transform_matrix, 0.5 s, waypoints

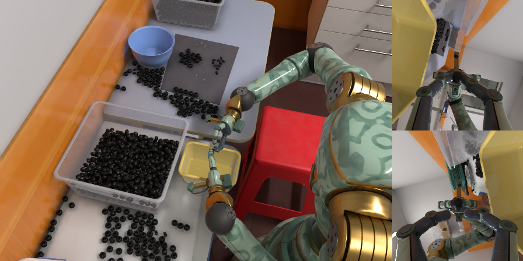R 344 -86 846, 26 96 -8, -18 -3 -98, 13, tips 0 -12 84, 0 12 85. L 346 -66 845, 31 -95 -4, 21 3 98, 4, tips 0 7 95, 0 -7 97. Camera 290 451 1604, 11 -60 -79, -97 -22 3
right matrix: 0.948 -0.181 0.262 0.344 -0.271 -0.028 0.962 -0.086 -0.167 -0.983 -0.076 0.846; gripper: 0.013; thumb: 0.000 -0.012 0.084; index: 0.000 0.012 0.085
left matrix: 0.930 0.205 0.306 0.346 0.307 0.025 -0.951 -0.066 -0.203 0.978 -0.040 0.845; gripper: 0.004; thumb: 0.000 0.007 0.095; index: 0.000 -0.007 0.097

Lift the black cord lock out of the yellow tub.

right matrix: 0.945 -0.198 0.259 0.344 -0.268 -0.021 0.963 -0.080 -0.185 -0.980 -0.073 0.847; index: 0.000 0.012 0.084
left matrix: 0.930 0.205 0.306 0.346 0.307 0.025 -0.951 -0.066 -0.203 0.978 -0.039 0.845; gripper: 0.000; thumb: 0.000 -0.002 0.091; index: 0.000 0.009 0.088
